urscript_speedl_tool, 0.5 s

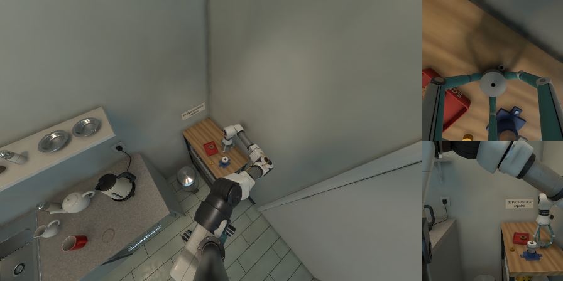R 135 1178 626, 0 100 1, 60 0 -80, 51, tips 0 -31 199, 28 16 199, -27 16 199. Base. Camera 1197, 0 85 52, 100 0 0

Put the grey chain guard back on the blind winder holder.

speedl(in_tool([-0.002, 0.001, -0.101, 0.06, 0.05, 0.00]), a=5)
rq_move(203)
set_thumb([0.000, 0.000, 0.000])
set_index([0.000, 0.000, 0.000])
set_middle([0.000, 0.000, 0.000])
set_base([0.000, 0.000, 0.000])
